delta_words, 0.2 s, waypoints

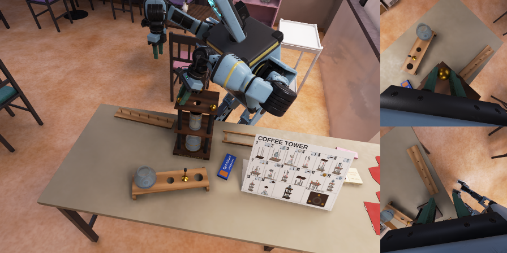R -137 604 1050, 0 100 1, 39 -1 92, 42. L -8 618 713, -40 91 -15, -37 0 93, 28. Base. Camera 993, 4 74 67, 100 -5 0

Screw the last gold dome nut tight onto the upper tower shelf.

R right 0 L right 2 away 1 close 6 B500500500
